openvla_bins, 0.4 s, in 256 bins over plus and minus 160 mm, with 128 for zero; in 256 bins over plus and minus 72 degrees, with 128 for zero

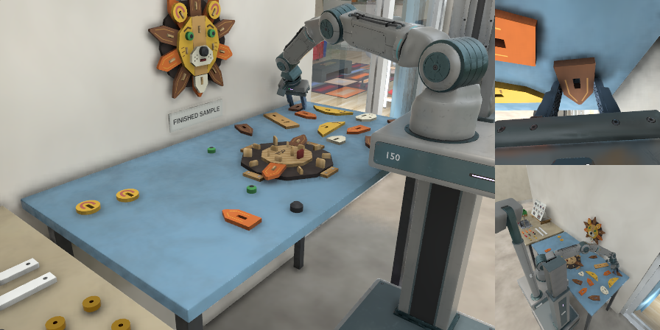R 203 -242 1749, 25 63 74, -87 -19 46, 45. Base. Camera 1302, -1 -92 -39

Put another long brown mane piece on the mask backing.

125 108 113 128 126 127 81 128 128 128
